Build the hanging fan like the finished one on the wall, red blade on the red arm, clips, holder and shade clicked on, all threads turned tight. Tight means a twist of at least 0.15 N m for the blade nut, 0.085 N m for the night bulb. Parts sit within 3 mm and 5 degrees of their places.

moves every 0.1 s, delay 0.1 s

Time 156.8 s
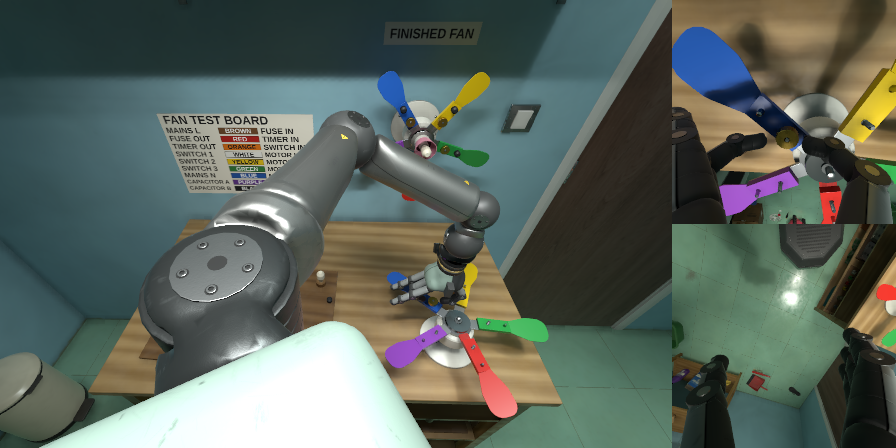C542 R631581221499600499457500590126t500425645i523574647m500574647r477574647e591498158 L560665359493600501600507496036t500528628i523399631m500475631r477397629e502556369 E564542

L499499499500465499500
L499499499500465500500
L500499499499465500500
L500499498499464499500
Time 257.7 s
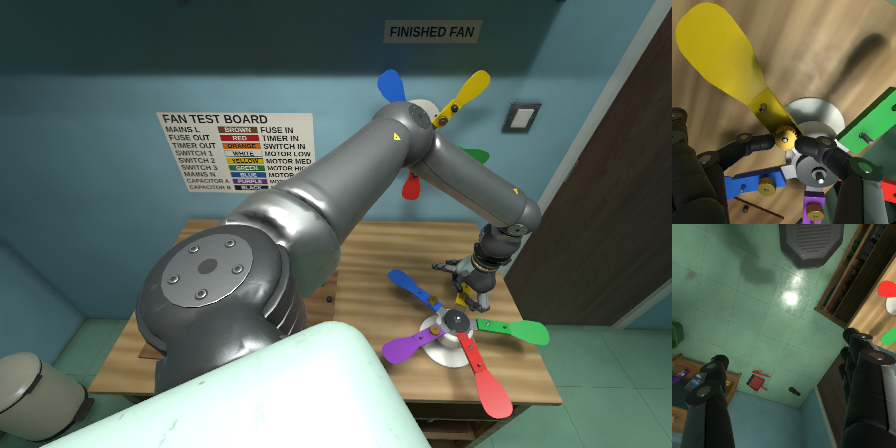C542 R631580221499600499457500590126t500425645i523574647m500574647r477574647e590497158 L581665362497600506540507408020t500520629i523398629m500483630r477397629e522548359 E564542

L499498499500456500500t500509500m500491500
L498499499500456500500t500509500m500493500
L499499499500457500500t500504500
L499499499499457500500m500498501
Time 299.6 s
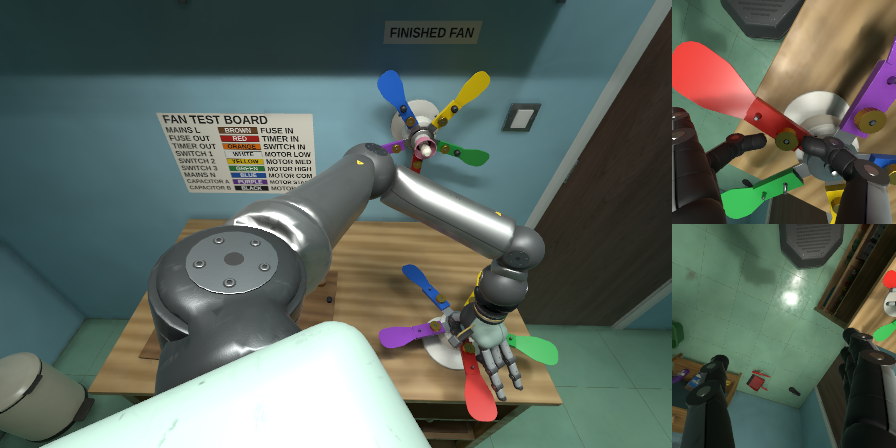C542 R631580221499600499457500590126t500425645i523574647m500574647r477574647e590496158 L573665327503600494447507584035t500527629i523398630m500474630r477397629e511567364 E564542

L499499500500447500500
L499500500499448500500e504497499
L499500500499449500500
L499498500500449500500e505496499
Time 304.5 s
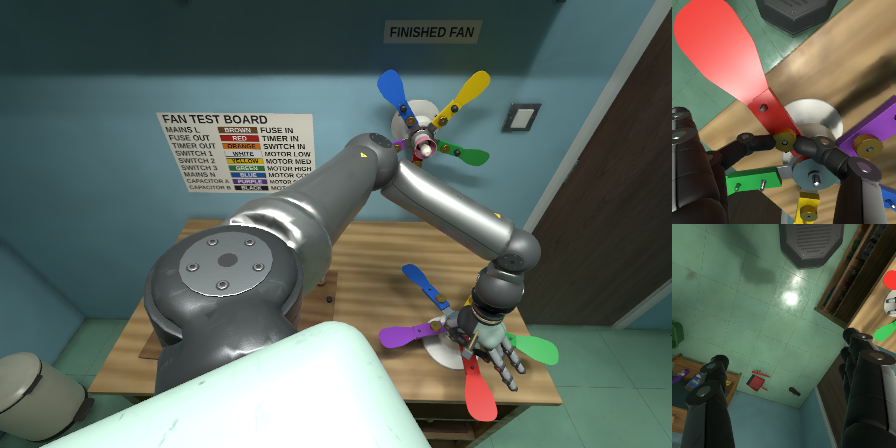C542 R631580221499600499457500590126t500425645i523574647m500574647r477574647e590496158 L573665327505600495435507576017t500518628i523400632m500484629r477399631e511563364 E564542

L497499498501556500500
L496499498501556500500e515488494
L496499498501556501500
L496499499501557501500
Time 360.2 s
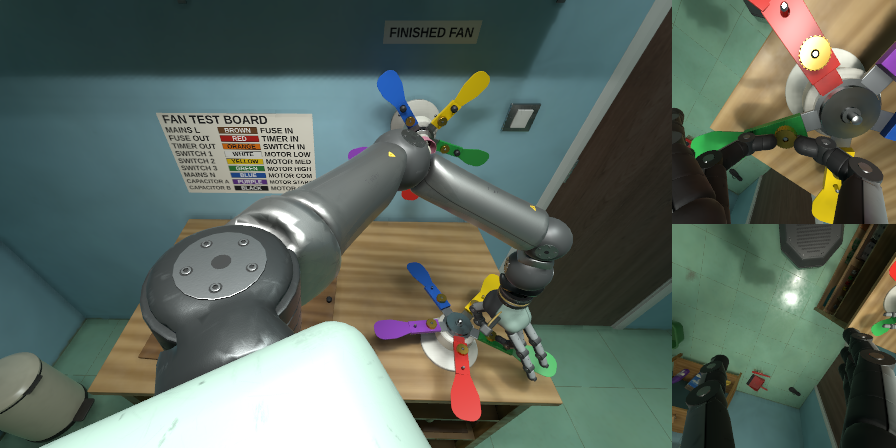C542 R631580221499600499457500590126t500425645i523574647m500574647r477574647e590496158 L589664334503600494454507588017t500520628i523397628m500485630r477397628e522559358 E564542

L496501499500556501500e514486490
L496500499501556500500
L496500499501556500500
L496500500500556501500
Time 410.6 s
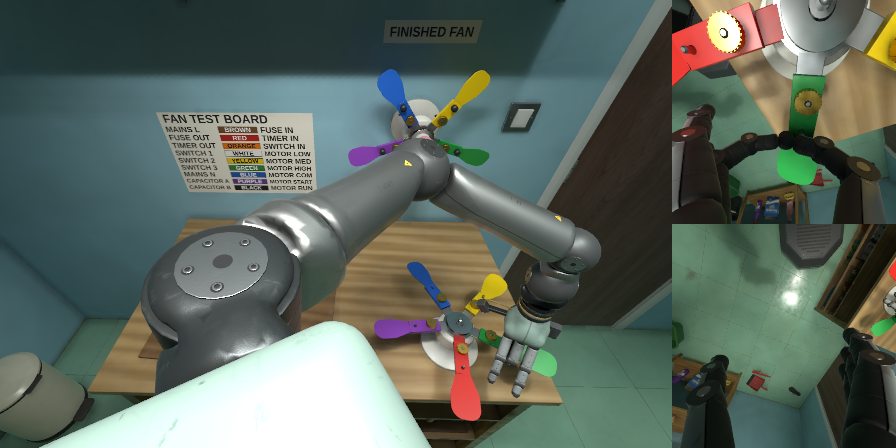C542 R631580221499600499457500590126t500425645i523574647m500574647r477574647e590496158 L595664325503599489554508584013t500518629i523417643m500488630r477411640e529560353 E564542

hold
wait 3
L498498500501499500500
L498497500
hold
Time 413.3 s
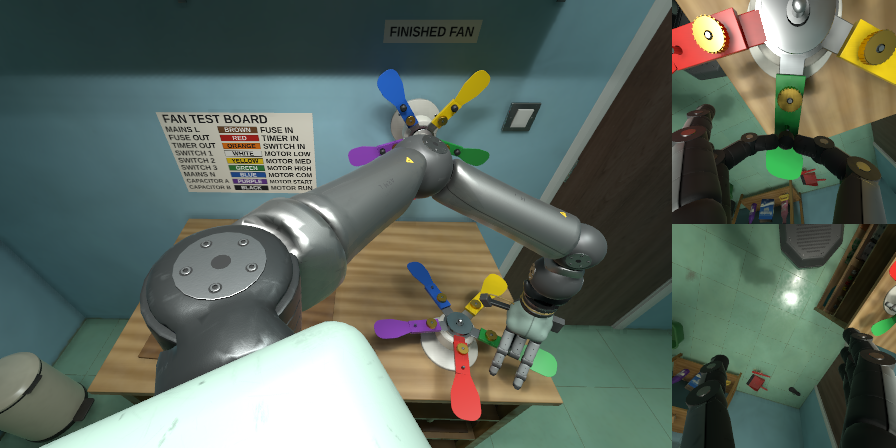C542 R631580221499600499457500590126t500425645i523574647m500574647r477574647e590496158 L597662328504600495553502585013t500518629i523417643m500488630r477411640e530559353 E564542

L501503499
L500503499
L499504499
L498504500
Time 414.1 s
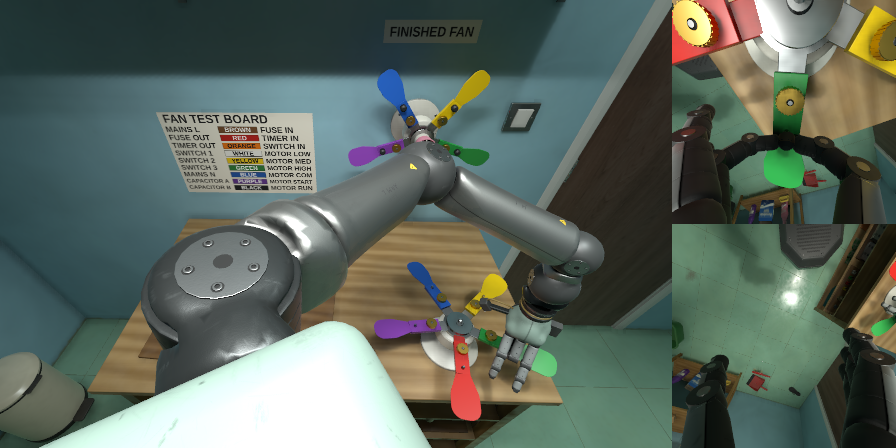C542 R631580221499600499457500590126t500425645i523574647m500574647r477574647e590496158 L598666328504600495553502585012t500518629i523417643m500488630r477411640e531561352 E564542

L499499500
hold
hold
hold
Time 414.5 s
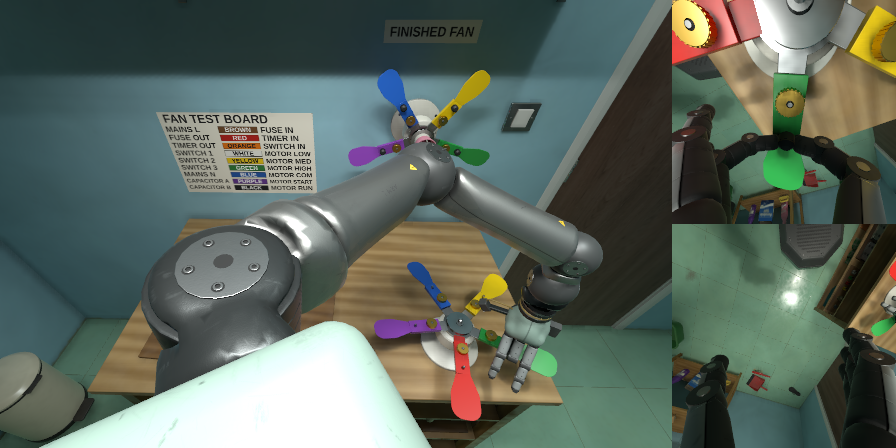C542 R631580221499600499457500590126t500425645i523574647m500574647r477574647e590496158 L598666328504600495553502585012t500518629i523417643m500488630r477411640e531561352 E564542

hold
hold
Lt500497499
L500499500500499500500t500499499m500502499r500499499
Lt500501500m500501500r500499500
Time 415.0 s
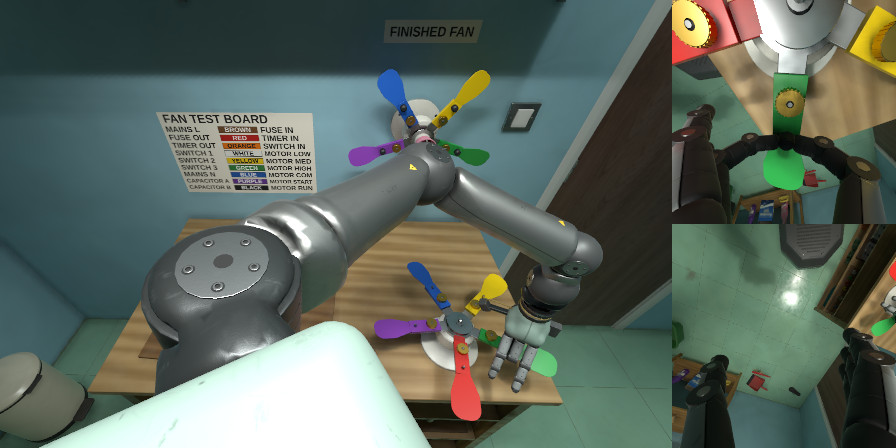C542 R631580221499600499457500590126t500425645i523574647m500574647r477574647e590496158 L598666328504600495553502585012t500518629i523417643m500488630r477411640e531561352 E564542

Lm500499500
Lt500501500r500499499
Lt500501500m500499500
L498498500t500502500m500499500r500501501
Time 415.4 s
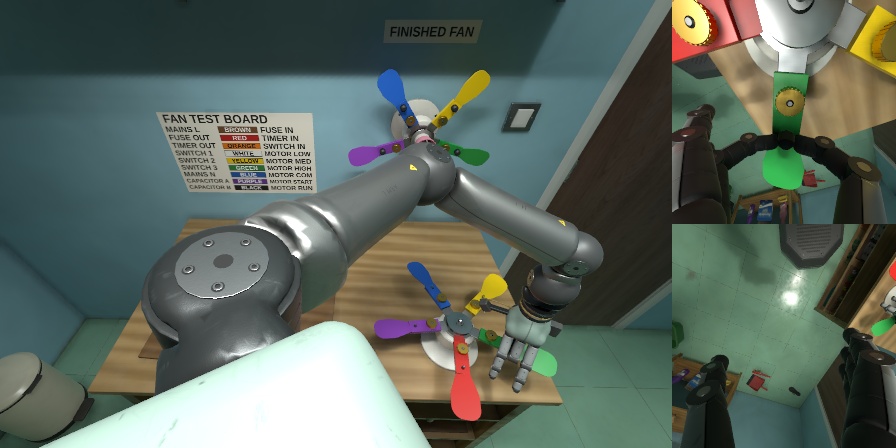C542 R631580221499600499457500590126t500425645i523574647m500574647r477574647e590496158 L598666328504600495552502585014t500519629i523417643m500487630r477411640e531561352 E564542

L493488502t500506500i500497499m500494500r500500501
L486479507500499500500t500507500i500489493m500491500r500493495
L470482516500497500500t500505500i500486490r500490492
L455490526500496501500t500502500i500487491
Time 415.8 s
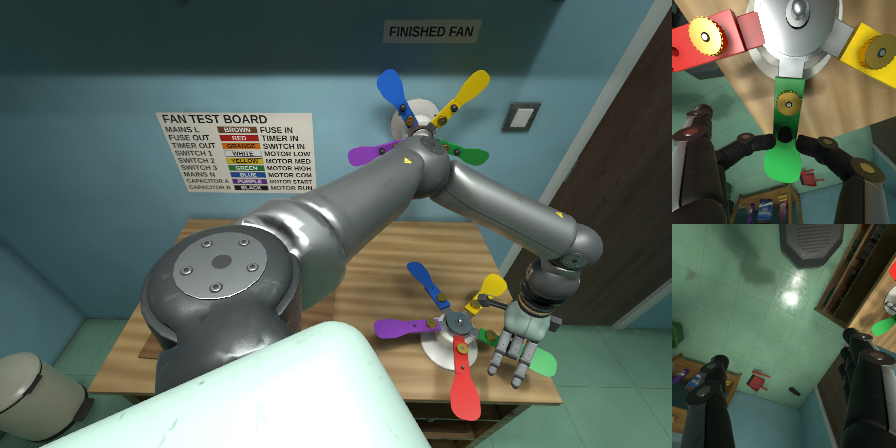C542 R631580221499600499457500590126t500425645i523574647m500574647r477574647e590496158 L595662330504600495552502585022t500522629i523414642m500482630r477410640e528559355 E564542

L444496533500495501500i500490492r500494495
L443499533500494501500i500493494r500495496
L442502530500493502500
L440503527500492502500i500497497e448498516
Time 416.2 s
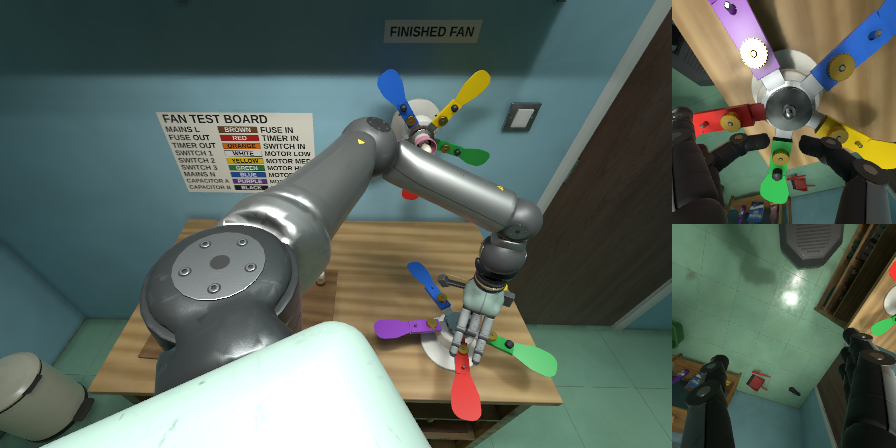C542 R631580221499600499457500590126t500425645i523574647m500574647r477574647e590496158 L574659343504600496545502589030t500525629i523401632m500478630r477405636e508557366 E564542

L439505521500492501500r500496497e447498512
L437507518500492501500r500496496e442498509
L434509513500491501500r500496496
L436509509500491501500r500496497
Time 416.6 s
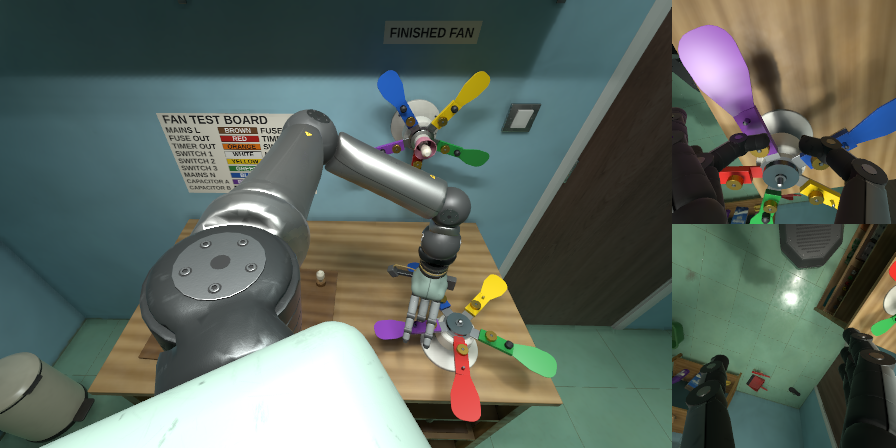C542 R631580221499600499457500590126t500425645i523574647m500574647r477574647e590496158 L548661354502600497534502594030t500525629i523398629m500477630r477401632e482556372 E564542

L435511505500490502500
L435512502500489502500
L435512500500488501500
L437513499500487501500
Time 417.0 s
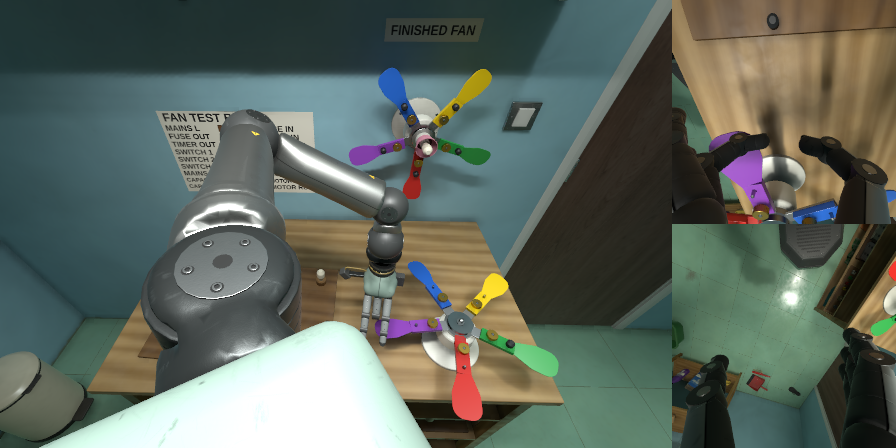C542 R631579221499600499457500590126t500425645i523574647m500574647r477574647e591496158 L520665357501600497520503598030t500525629i523398629m500477630r477397629e457556371 E564542

L441516498500487501500
L451519498500488501500
L466523499500491501500
L480526500500494500500
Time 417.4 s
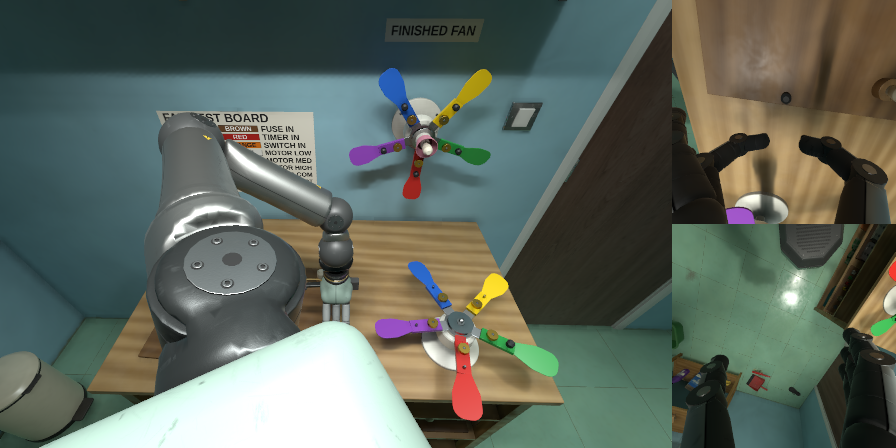C542 R631579221499600499457500590126t500425645i523574647m500574647r477574647e591496159 L496672357500600498501502600030t500525629i523398629m500477630r477397629e437554364 E564542

L492522500500497500500
L497515499
L499507499
L499502499
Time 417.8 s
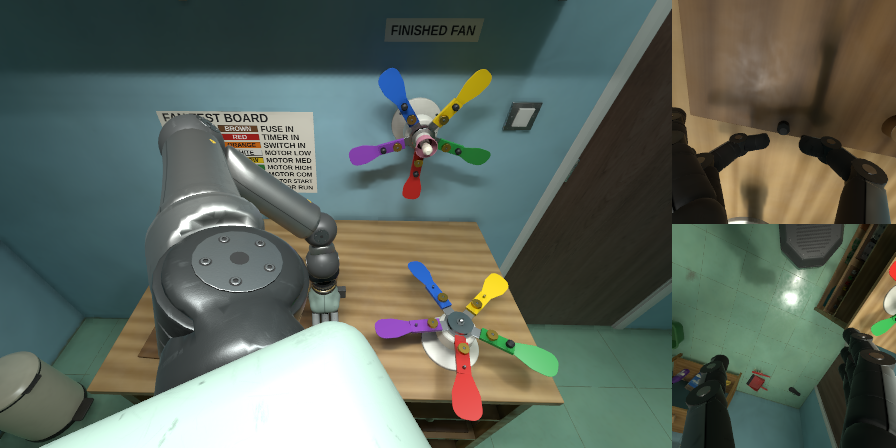C542 R631579221499600499457500590126t500425645i523574647m500574647r477574647e591496159 L490682357500600497495503600030t500525629i523398629m500477630r477397629e438555364 E564542

hold
hold
hold
hold
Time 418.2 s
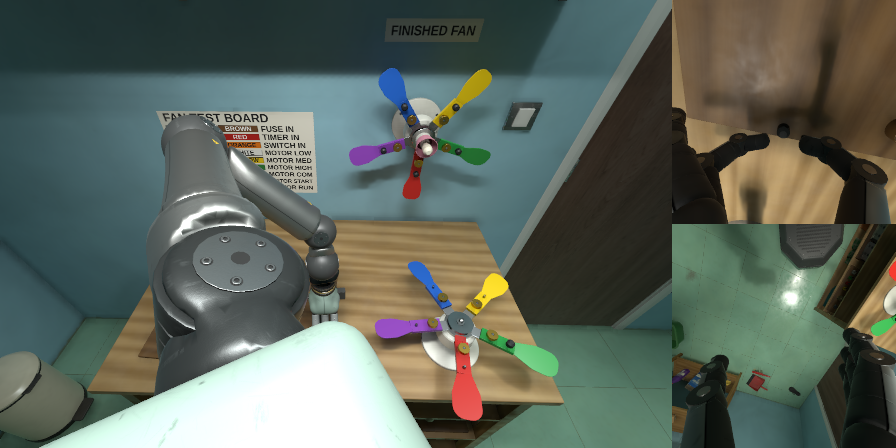C542 R631579221499600499457500590126t500425645i523574647m500574647r477574647e591496159 L490683357500600497495503600030t500525629i523398629m500477630r477397629e439556365 E564542

L501498498
L501498498
hold
hold
L501500499
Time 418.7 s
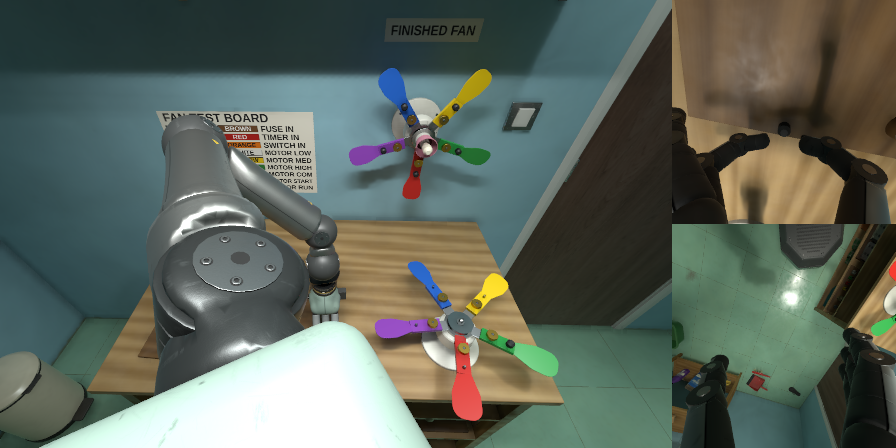C542 R631579221499600499457500590126t500425645i523574647m500574647r477574647e591496159 L490682357500600497495503600030t500525629i523398629m500477630r477397629e439556365 E564542

L502502498
L503503497
L503504497
L503503497
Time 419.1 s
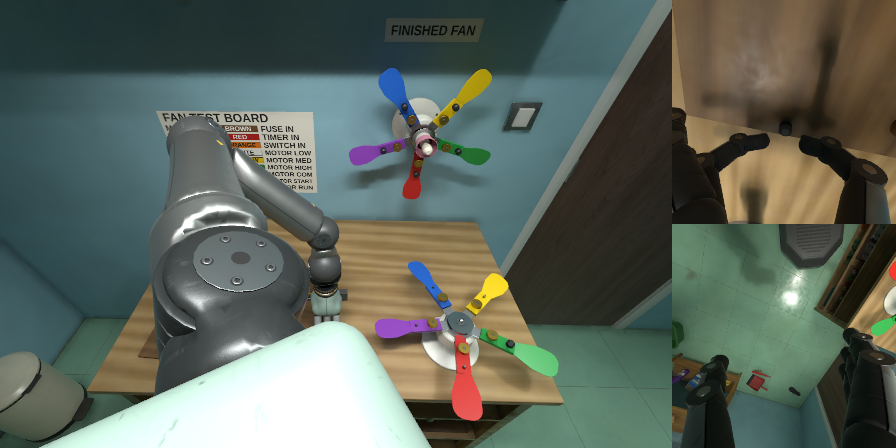C542 R631579221499600499457500590126t500425645i523574647m500574647r477574647e591496159 L491684357500600497495503600030t500525629i523398629m500477630r477397629e441556365 E564542

L502503498
L501504498
L500505499
L499505499
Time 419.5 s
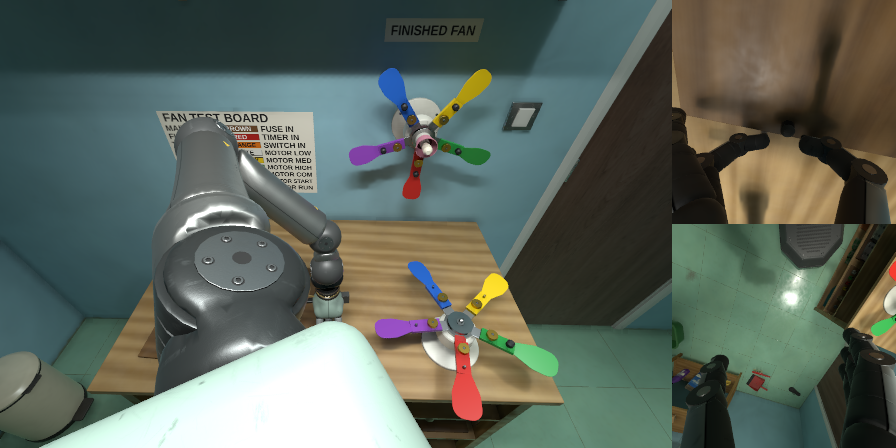C542 R631579221499600499457500590126t500425645i523574647m500574647r477574647e591496159 L492686356500600497495503600030t500525629i523398629m500477630r477397629e443557366 E564542

L499504499
L500504499
L500504499
L500504499
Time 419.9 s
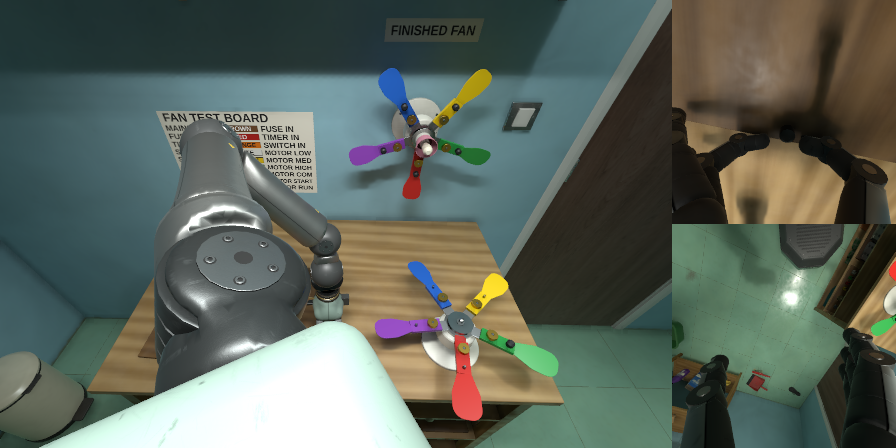C542 R631579221499600499457500590126t500425645i523574647m500574647r477574647e591496159 L492688356500600497495503600030t500525629i523398629m500477630r477397629e445558367 E564542

L499504499
L499505499
L499504499
L499498498
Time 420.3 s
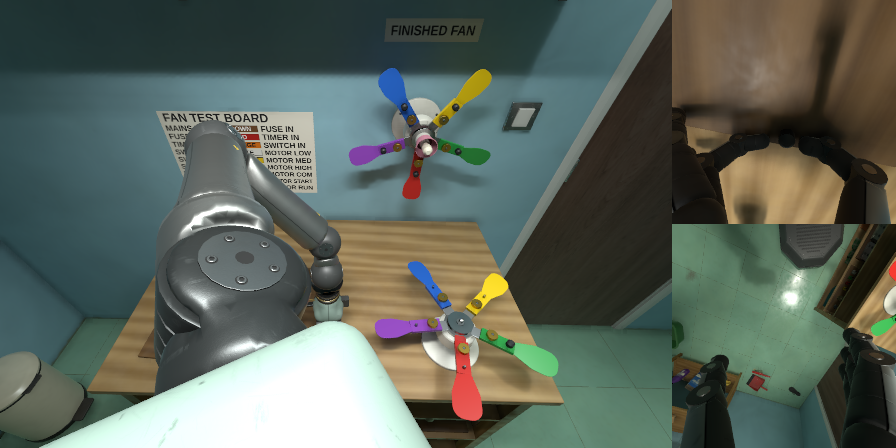C542 R631579221499600499457500590126t500425645i523574647m500574647r477574647e591496159 L492690357500600497495503600029t500524628i523398629m500477630r477397629e446559368 E564542

hold
L500499499t500500501
hold
hold
hold
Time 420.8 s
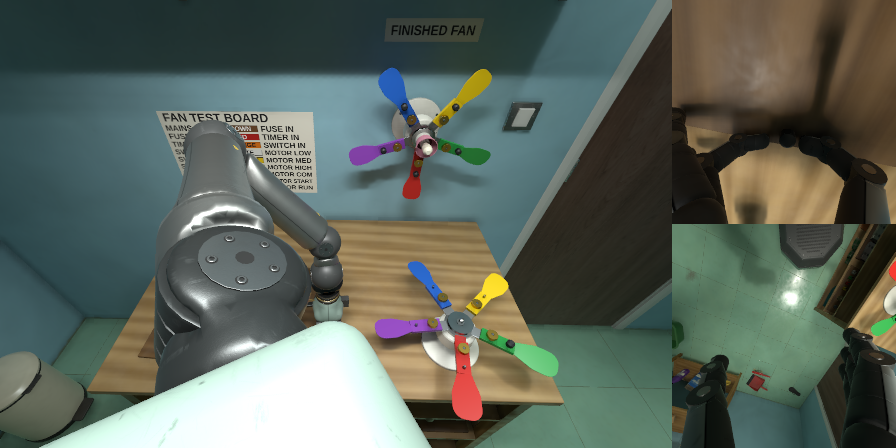C542 R631579221499600499457500590126t500425645i523574647m500574647r477574647e591496159 L492690356500600497495503600029t500524629i523398629m500477630r477397629e446559367 E564542

hold
hold
hold
L499499500
L497499500
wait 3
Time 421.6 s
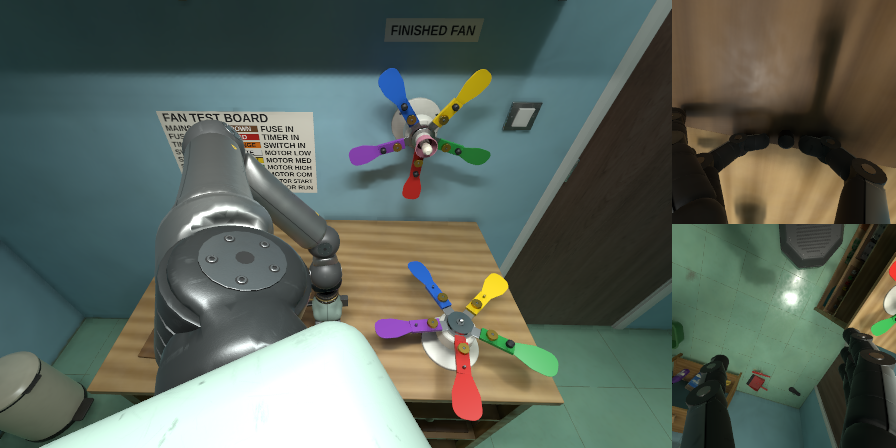C542 R631579221499600499457500590126t500425645i523574647m500574647r477574647e591496159 L491690357500600497495503600029t500524629i523398629m500477630r477397629e445559367 E564542

hold
hold
L499500499
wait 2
L499500499500501500500t500498500m500501500
Lt500495500m500505500
L499500499500501500500
hold
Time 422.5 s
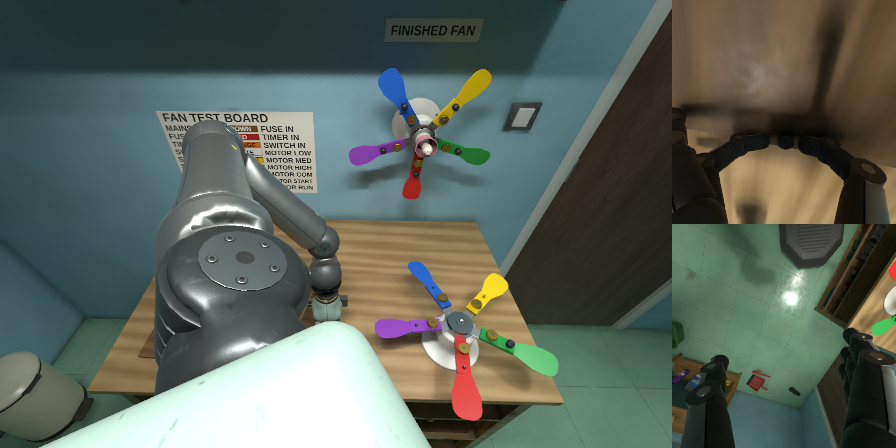C542 R631579221499600499457500590126t500425645i523574647m500574647r477574647e591496159 L491690357500600497496503600027t500523629i523398629m500478630r477397629e445559367 E564542

Lt500497500m500505500
hold
L500499498t500497500m500504500
Lt500497500m500505500
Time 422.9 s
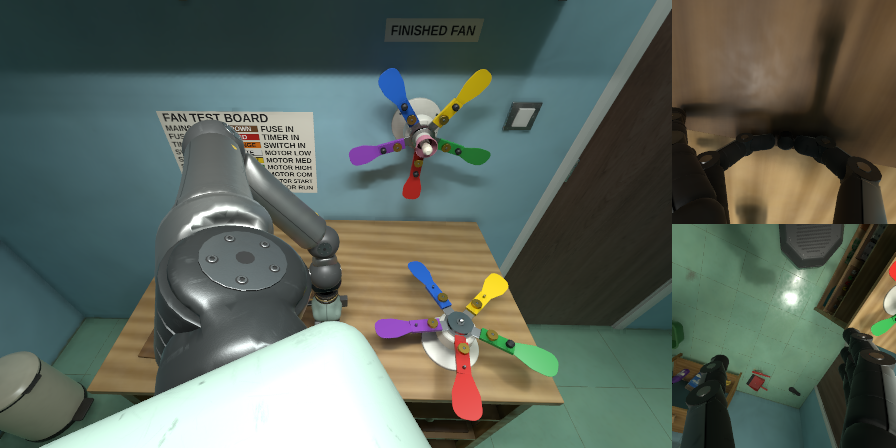C542 R631579221499600499457500590126t500425645i523574647m500574647r477574647e591496159 L491690357500600497496503600018t500519629i523398629m500484630r477397629e445559367 E564542

Lt500497500
Lt500501500m500501500
Lt500499499i500501502m500503498r500504503
Li500504504m500504497r500506505
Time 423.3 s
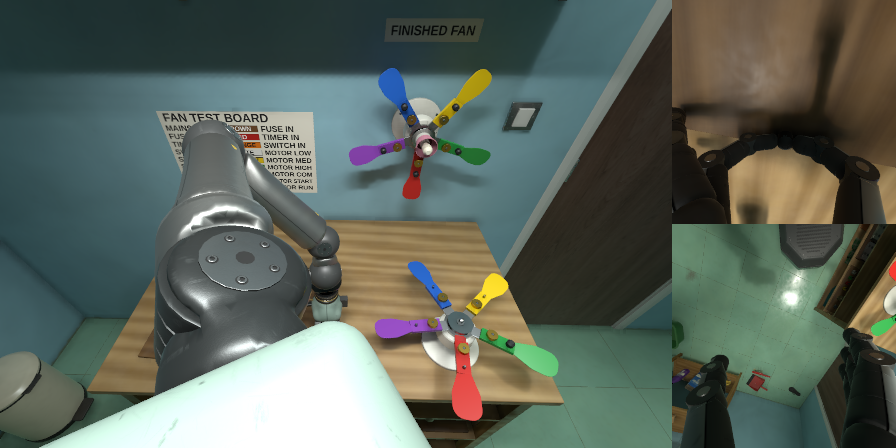C542 R631579221499600499457500590126t500425645i523574647m500574647r477574647e591496159 L491690356500600497496503600014t500518629i523398629m500486631r477397629e445559367 E564542

L499500499500501500500t500496498i500506505m500506497r500506505
Li500506505m500505498r500506505
Li500506505r500506505
L500499499t500497499i500506505r500507505
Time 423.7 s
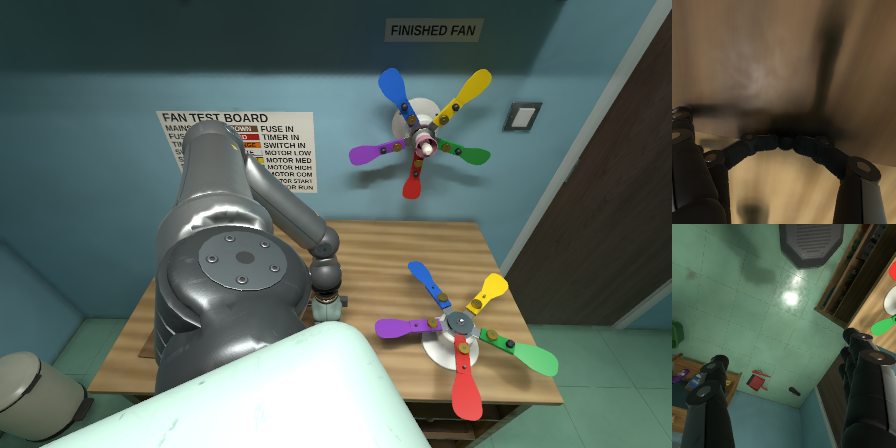C542 R631579221499600499457500590126t500425645i523574647m500574647r477574647e591496159 L491690356500600497497503600013t500518628i523402633m500487630r477403634e445559367 E564542

Li500506505r500507504
Li500507505r500505503
Li500505503r500505503
L499492500i500504503r500506503
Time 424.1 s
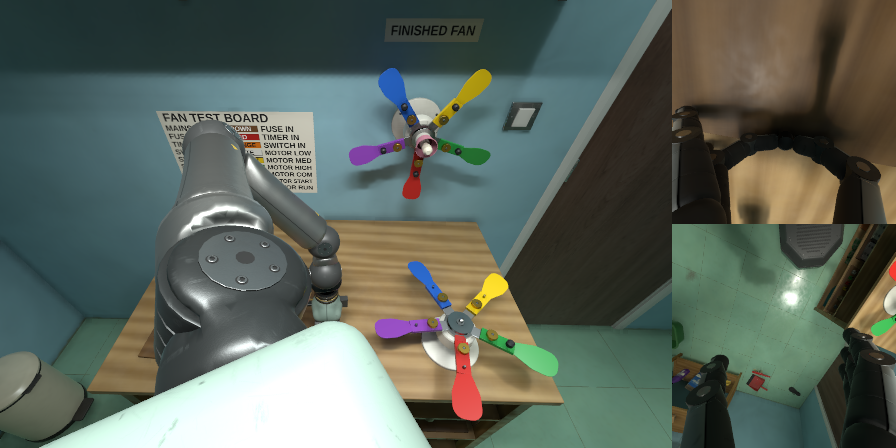C542 R631579221499600499457500590126t500425645i523574647m500574647r477574647e591496159 L491690356500600497497503600013t500518628i523405635m500487630r477411639e445559367 E564542

L499479500i500505503
L501463499500501499500i500506504r500504502
L504449498500502500500i500503502
L516446500500500500500i500504502
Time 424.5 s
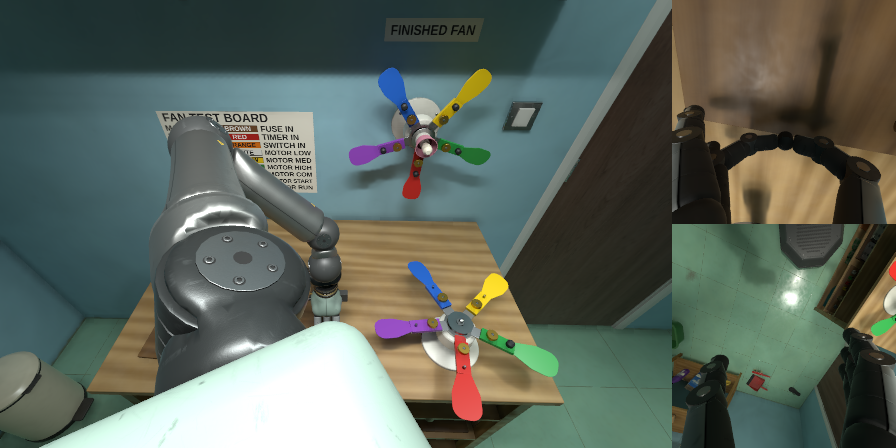C542 R631579221499600499457500590126t500425645i523574647m500574647r477574647e591496158 L491681357500600497498503600013t500518628i523410639m500487630r477417642e439555365 E564542

L534453504500497500500
L550466508500495501500
L562478510500493501500i500503501
L566487510500492500500i500504502
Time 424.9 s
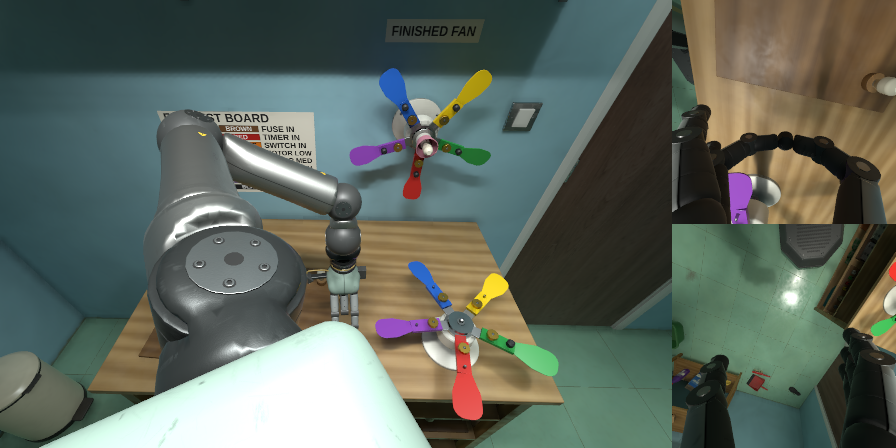C542 R632579221499600499457500590126t500425645i523574647m500574647r477574647e592496159 L505662359501600497495503600013t500518628i523414641m500487630r477418643e441554366 E564542

L566489508500491500500e561504516
L563489506500489500500e562501511
L563490505501488500500e562501506
L565492503501487500500e563503501
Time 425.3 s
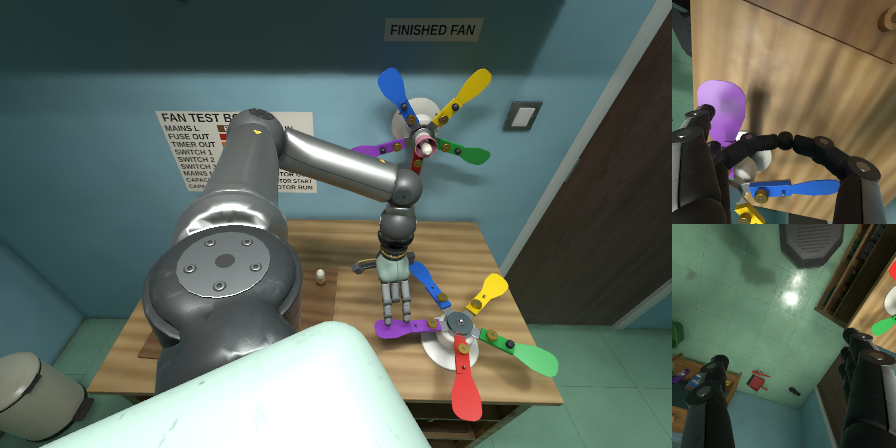C542 R631579221499600499457500590126t500425645i523574647m500574647r477574647e590496158 L533657363501600497480503598013t500518628i523418643m500487630r477418643e466556372 E564542

L566494501500486499500e565503497
L566496499500485499500
L566496498501485500500
L561497495501485500500e563500481
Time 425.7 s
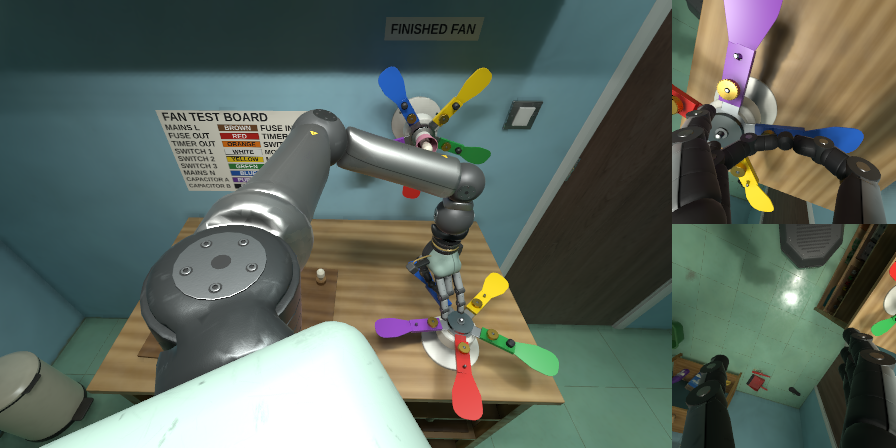C542 R631578221499600499457500590126t500425645i523574647m500574647r477574647e590496158 L562654363501600497460504592013t500518628i523418643m500487630r477418643e493556371 E564542

L557499495501486499500e558495477
L550500496501487499500
L539503497500489499500
L528508497500492499500
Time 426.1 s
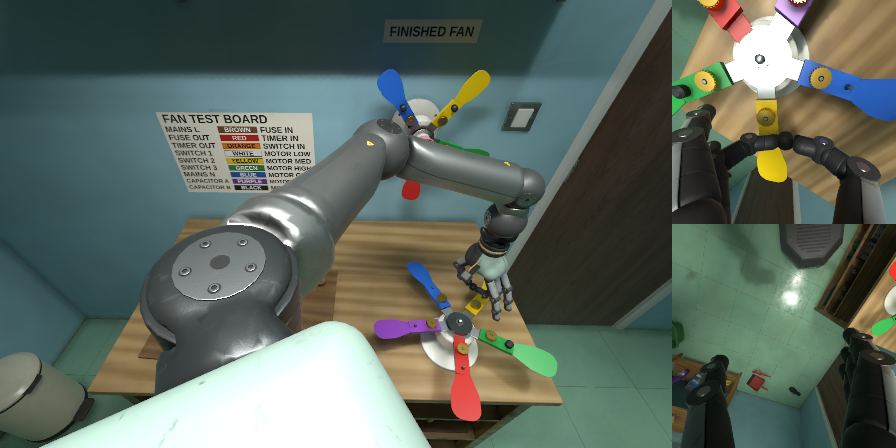C542 R631580221499600499457500590126t500425645i523574647m500574647r477574647e590496158 L587656362501600498442503581013t500518628i523418643m500487630r477418643e517557362 E564542

L514510499
L504509500
L499504500
hold
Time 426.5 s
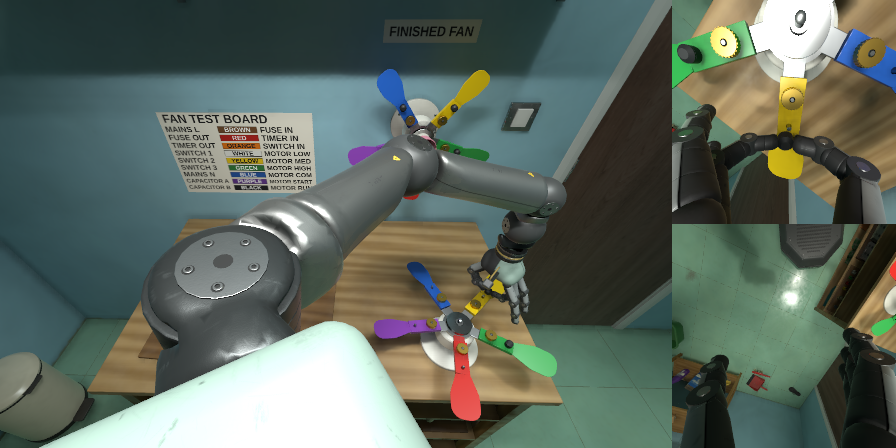C542 R631580221499600499457500590126t500425645i523574647m500574647r477574647e590496158 L595660361502600497436503577013t500518628i523418643m500487630r477418643e525560356 E564542

hold
hold
hold
L499499500
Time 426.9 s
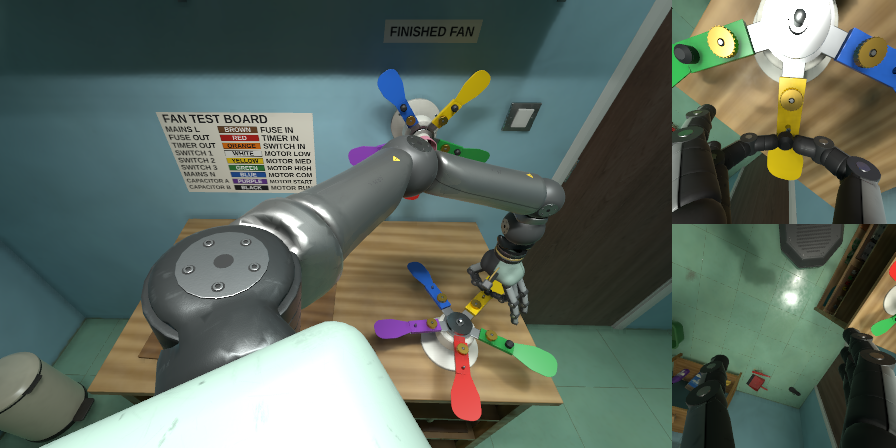C542 R631580221499600499457500590126t500425645i523574647m500574647r477574647e590496158 L595660361502600498436503577013t500518628i523418643m500487630r477418643e525560356 E564542

hold
hold
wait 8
L498500500
L498502501
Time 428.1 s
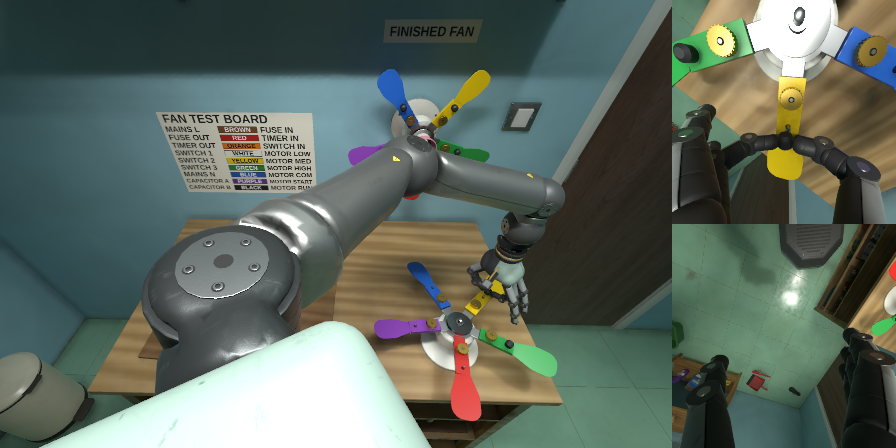C542 R631580221499600499457500590126t500425645i523574647m500574647r477574647e590496158 L595660361502600498436503577013t500518628i523418643m500487630r477418643e525560356 E564542

L498504502
L498504502
L498504501
L498504500
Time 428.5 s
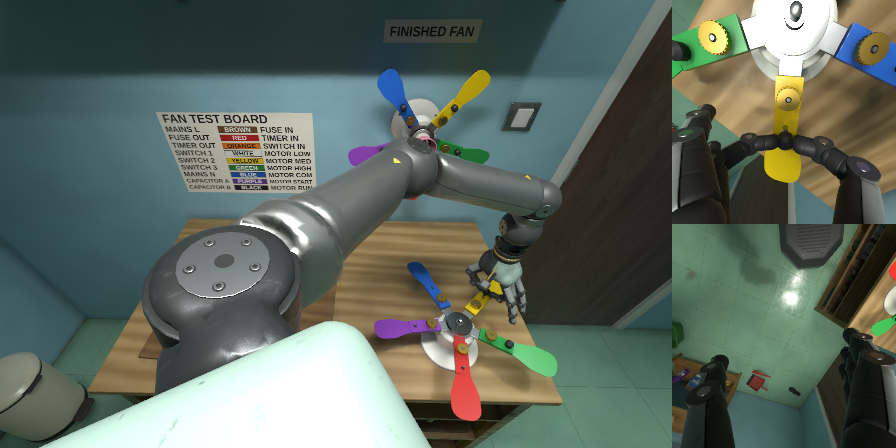C542 R631580221499600499457500590126t500425645i523574647m500574647r477574647e590496158 L595662362502600498436503577013t500518628i523418643m500487630r477418643e525561356 E564542

L498504499
L499505499
L499505499
L499504499
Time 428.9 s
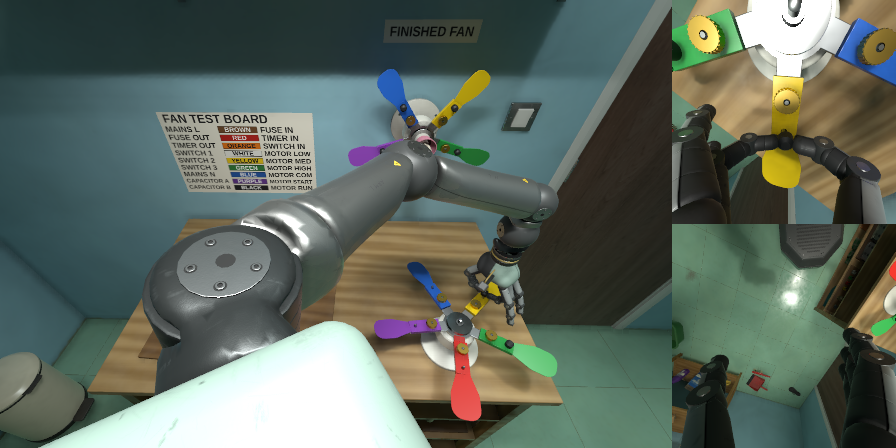C542 R631580221499600499457500590126t500425645i523574647m500574647r477574647e590496158 L595664362502600498436503577013t500518628i523418643m500487630r477418643e526563355 E564542

L499504500
L499504500
L498504499
hold
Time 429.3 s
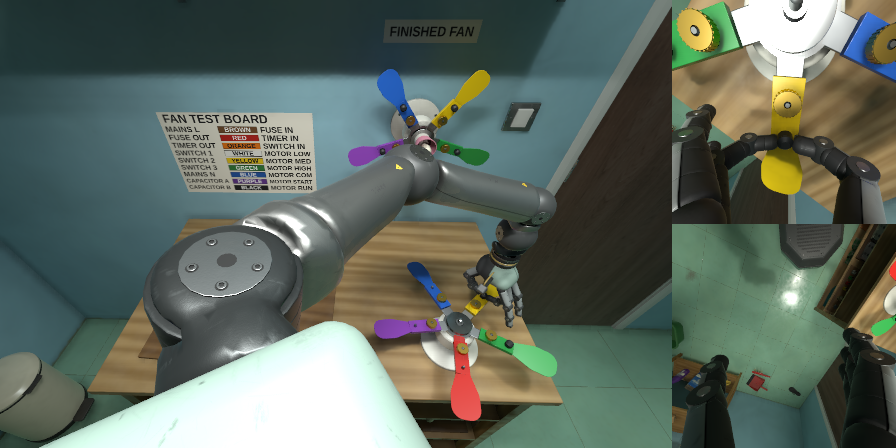C542 R631580221499600499457500590126t500425645i523574647m500574647r477574647e590496158 L595667362502600498436503577013t500517628i523418643m500487630r477418643e526564355 E564542

L499499500
hold
hold
L498499499
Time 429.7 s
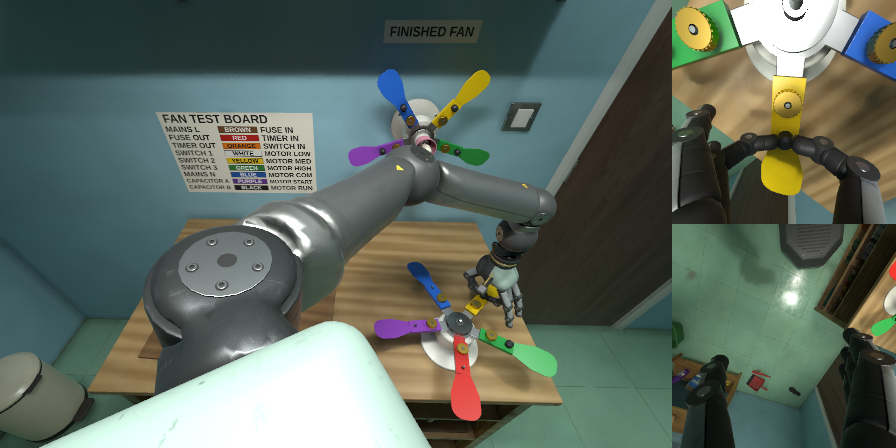C542 R631580221499600499457500590126t500425645i523574647m500574647r477574647e590496158 L595667362502600498436503577012t500517628i523418643m500487630r477418643e527564355 E564542

hold
hold
hold
L498500500500499500500t500499500m500502499
Lt500501500m500500501
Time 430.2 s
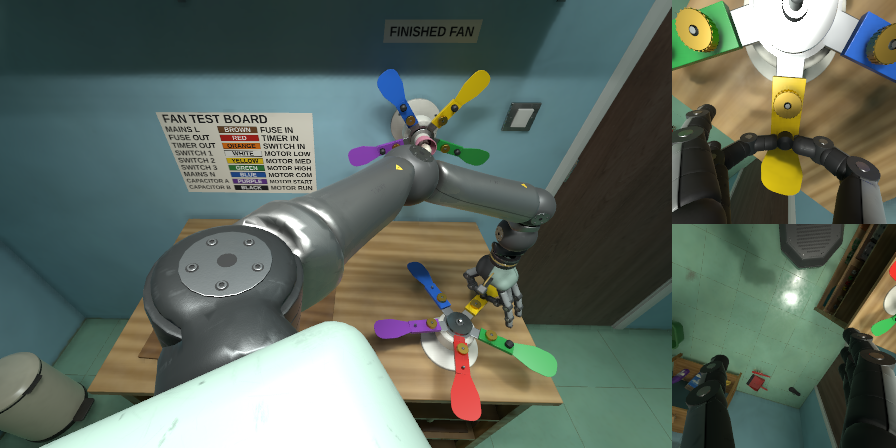C542 R631580221499600499457500590126t500425645i523574647m500574647r477574647e590496158 L595667362502600498436503577012t500517628i523418643m500487630r477418643e526564355 E564542

Lm500499500
hold
L497497500t500502500m500499500
L492488501t500503500m500498500
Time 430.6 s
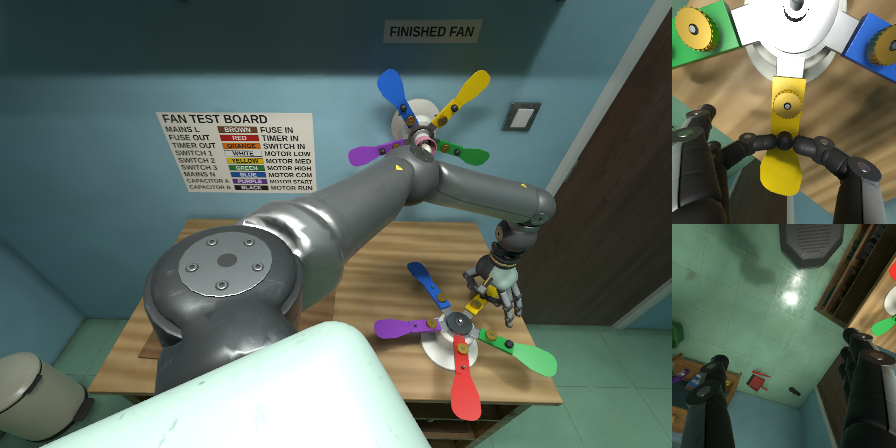C542 R631580221499600499457500590126t500425645i523574647m500574647r477574647e590496158 L595667362502600498435503576015t500518628i523418643m500486630r477418643e526564355 E564542

L483479503500497500500t500506500i500496498m500493499r500496498
L463482509500490500500i500488493m500492499r500489493
L445491513500483499500t500504501i500486492m500494500r500485490
L434498516499478500500i500487491r500485490
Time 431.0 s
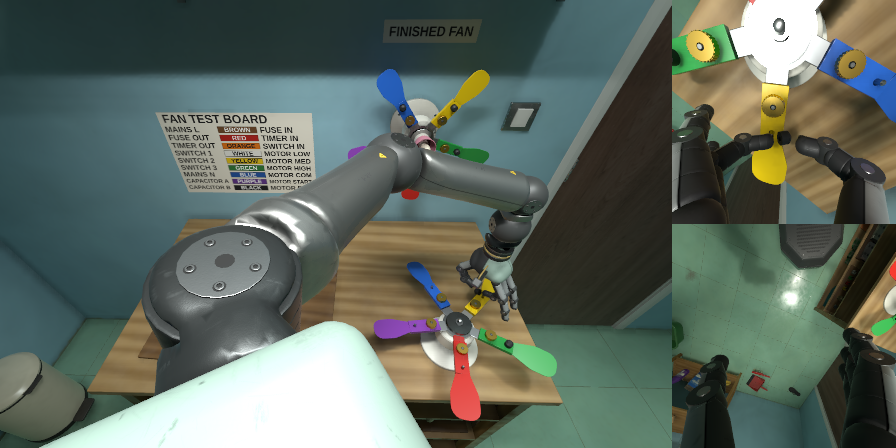C542 R631580221499600499457500590126t500425645i523574647m500574647r477574647e590496158 L587661365502600498431503572024t500522628i523415641m500480630r477414641e516561362 E564542

L435501517499476500500i500490492r500489492
L435502517499475500500i500493494
L434503516499475500500r500498498e441495510
L435504516500474500500i500497497r500497497
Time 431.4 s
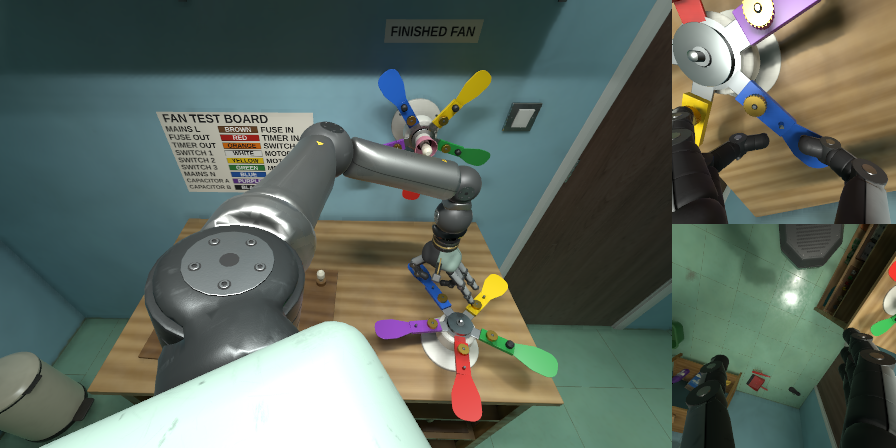C542 R631579221499600499457500590126t500425645i523574647m500574647r477574647e591496158 L559660372503600499410503543029t500524629i523401632m500477631r477400631e489561371 E564542

L435504516500473500500
L434505516499473500500
L435506516499473500500
L433508517500471500500
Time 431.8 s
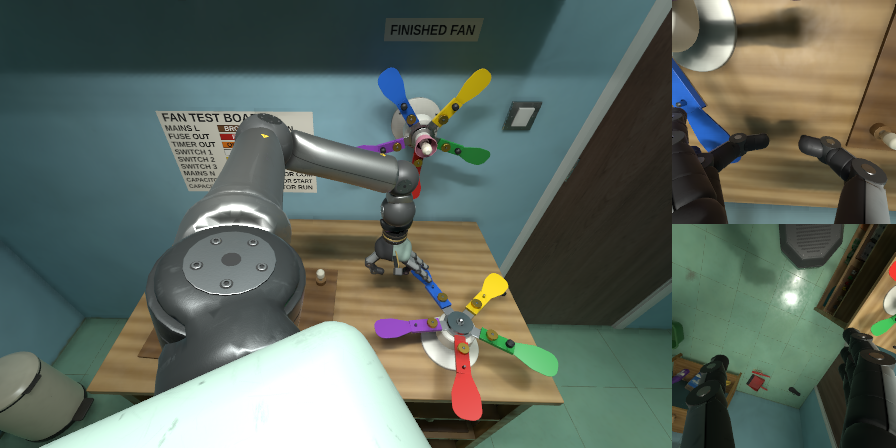C542 R631579221499600499457500590126t500425645i523574647m500574647r477574647e590496158 L531662380504600500400504505030t500524629i523398629m500477631r477400632e463558372 E564542

L435509517500471500500
L435510516499471500500
L436510516500471500500
L435511516500471500500
